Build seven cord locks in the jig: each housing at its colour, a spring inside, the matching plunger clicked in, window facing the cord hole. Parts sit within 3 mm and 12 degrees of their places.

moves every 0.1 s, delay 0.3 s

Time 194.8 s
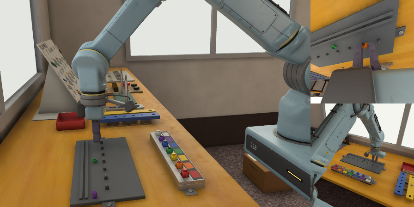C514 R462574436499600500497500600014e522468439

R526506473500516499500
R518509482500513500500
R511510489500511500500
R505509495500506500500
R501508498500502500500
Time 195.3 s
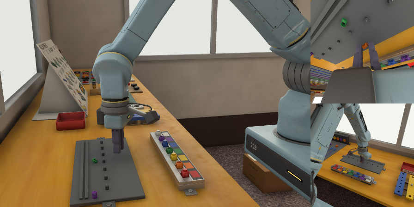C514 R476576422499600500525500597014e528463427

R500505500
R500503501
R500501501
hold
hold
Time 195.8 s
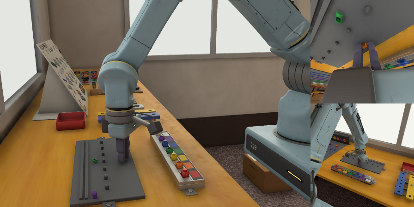C514 R477579420500600500531500595014e528465425

R500500500
R500500500500500500510
R500500500500500500506
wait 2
R500499500
R500494499
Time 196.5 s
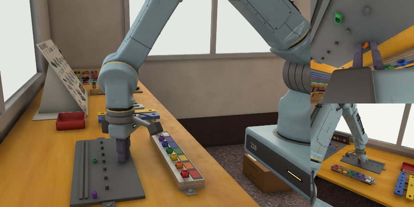C514 R477580421500600500531500595020e527465426

R500490499501498499495
R500492499506489497500
R500496500511478495500
R500498499515469491500
R501497501517465488500
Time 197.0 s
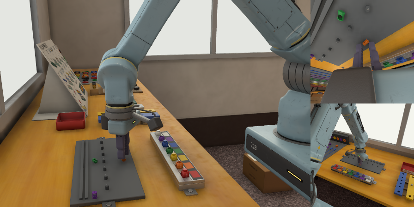C514 R477576420501600504524496597015e529464424

R501497501517463485500
R502497501516463482500
R502498501516465478500
R502498500515466476500
R502498500514468474500
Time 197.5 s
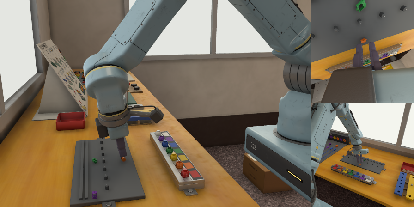C514 R478575421511594533465472589015e528469415

R503498501513470472500
R502500501511475473500
R501501501508481477500
R500501501505489486500
hold
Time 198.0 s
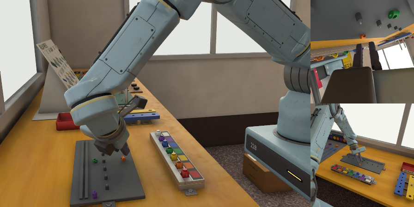C514 R479574421522570567409489541015e524482404

hold
R500500500500500500500
hold
R500500500500498500500
R501499501500489500500
R501498502500479500500
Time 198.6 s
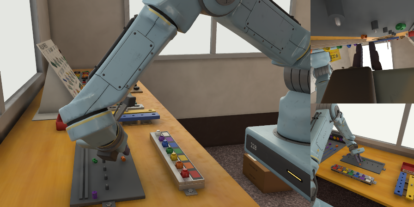C514 R479574421524564573405500531015e523486402

R501498503500471500500
R501500504500468500500
R501501503500469500500
R500501501500475500500
R500501500499485500500
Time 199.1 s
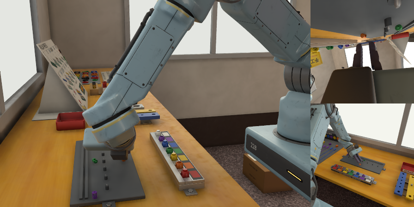C514 R479574422498564577400500497015e528480401

R501500500
hold
hold
R499504500493500498500
R498509500487500495500
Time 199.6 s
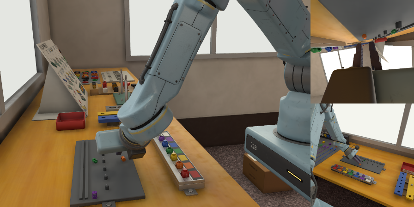C514 R479574423474565572406500467015e534473399

R498510501490500496500
R499510499
R500507499
hold
hold
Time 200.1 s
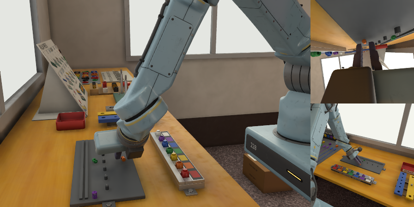C514 R479578423478574563406500467015e531472405

R500500500500501500485
hold
R500500500500500500500
hold
hold
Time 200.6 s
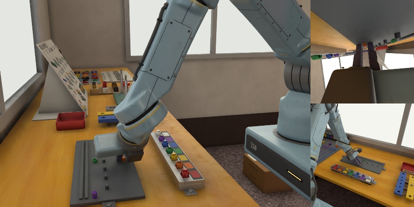C514 R479579423478574563405500468009e531472405

hold
R500496500
R500492499499502502500
R503492498496510508500
R506493497493520515500
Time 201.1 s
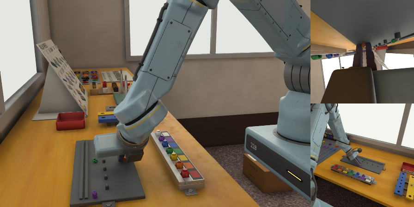C514 R479578423478574563406500467008e531472405

R510493495491528522500
R513493493490533525500
R516494492489536526500
R516495492489536526500
R516495492489536526500
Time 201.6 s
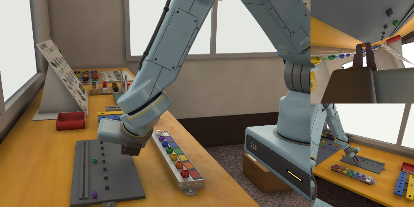C514 R482574421479576562404472501008e535469404

R516496492490536526500
R517496492490537526500
R516496492490536525500
R516497492490536524500
R516497492491537525500
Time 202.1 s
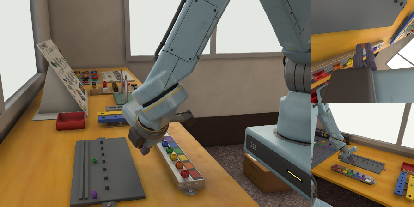C514 R491572417482578559451441564008e543465399

R516497492491537524500
R516498492491537524500
R516498492491538524500
R517499492491539524500
R516500493492539524500
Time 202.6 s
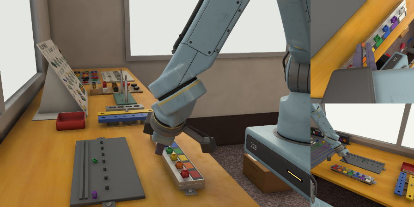C514 R501570412485582556539453579008e555462392

R513501493493537523500
R509502495493534520500
R506504498494528516500
R502505499497516509500
R501504499499505503500
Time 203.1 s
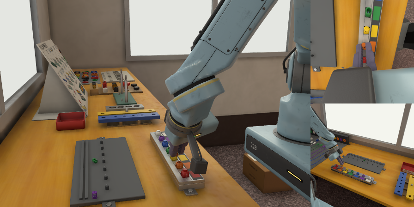C514 R508570408487583554591489539008e563463385

R500503500
hold
hold
hold
R500502499499500500500
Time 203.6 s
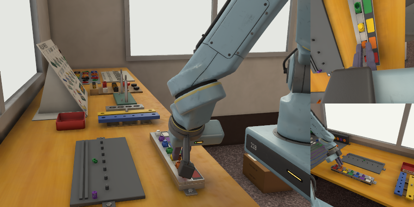C514 R509572407489584552598501520008e565465382

R500504499
R500504500499500500500
R500503500500500500500
R500501500505500501500
R500501500511500502500
R500501499515500504500
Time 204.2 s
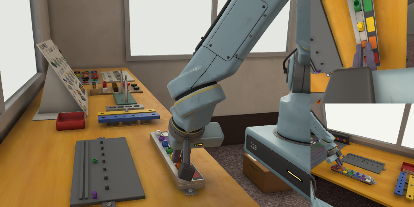C514 R509573407489585551598501520008e564466382

R500500499516500504500
R501500499511500503500
R500500500
R500500501501500500500
R500500500
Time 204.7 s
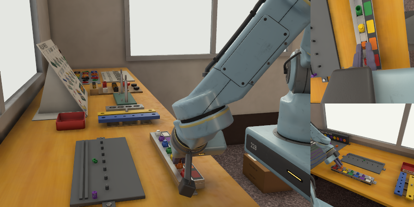C514 R509574407485571569598501520008e569475372

hold
R500500500500500500510
R500500500500500500507
hold
hold
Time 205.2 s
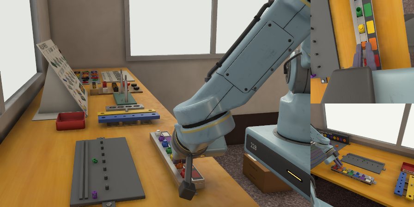C514 R509574407485570570598501520008e570477370

hold
R499497500
R499494500499499500500
R500495500494489498500
R500497500489478496500
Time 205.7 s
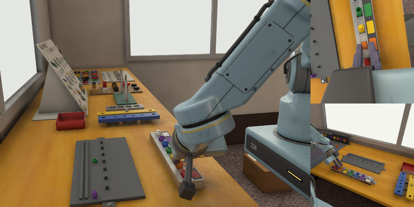C514 R509573407485570570598501520015e571477370

R501497501486469493500
R501498501485464490500
R501498501485462488500
R501499501486463486500
R501499500490470487500
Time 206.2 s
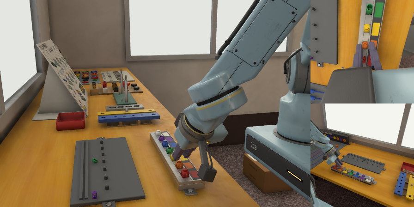C514 R509571407467584544580500560015e572462382

R500499500494476489500e476483543
R501499500496480491500
R501500501496480491500
R500500502497480490500e475493541
R500500501498479489500e477497537
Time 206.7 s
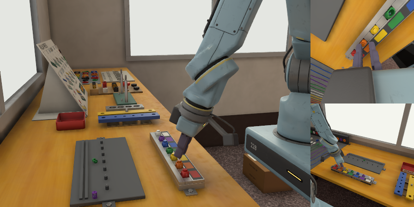C514 R509571408472595512538500592015e559450407

R501500500498479489500
R501500501499478489500e479502532
R500500501500475487500
R500501500501479489500
R499501500500488494500
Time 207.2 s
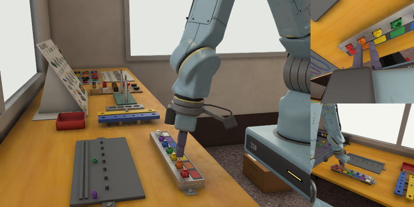C514 R510571408487599501504500600015e550448424

hold
hold
R501504500
R501508500
R500510500
